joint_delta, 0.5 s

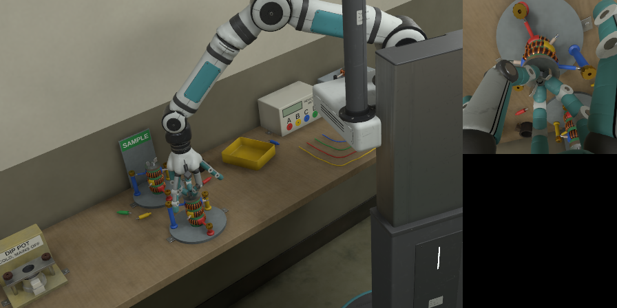R joints -74 61 78 0 42 43, 229 605 134, 0 0 -100, 85 53 0, 12, tips 0 -14 146, 89 -29 145, 9 10 146, -8 12 146, -99 -32 141. Torso joints 877. Base. Camera -1180 730 1078, 84 -16 -51, -27 -95 -14

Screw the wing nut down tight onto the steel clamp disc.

R499506480501513403502t500499500i500500500m500500500r500501500l500499499 B500500500
